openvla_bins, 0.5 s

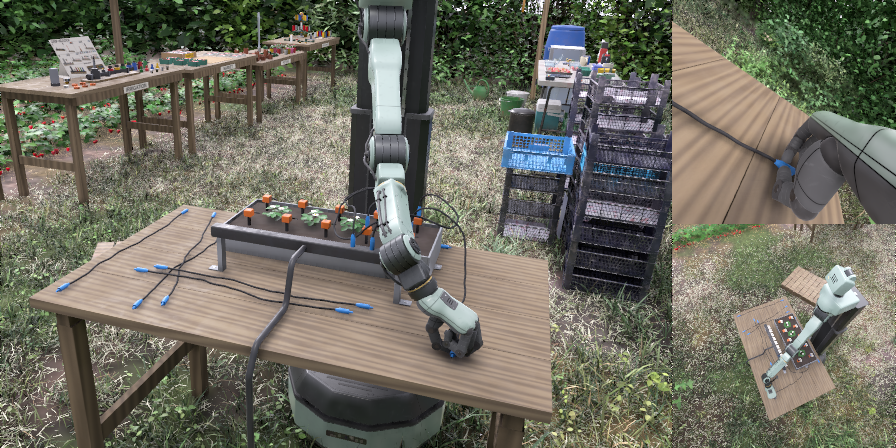R 259 289 1290, 2 93 36, 91 14 -39, 0, tips 22 43 128, 25 66 130, 8 53 79, -13 49 70. Base. Camera 1507, 3 -93 -38

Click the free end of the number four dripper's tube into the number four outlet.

127 89 116 128 127 128 1 128 131 126 129 125 125 128 129 127 128 129 126 128 128 128
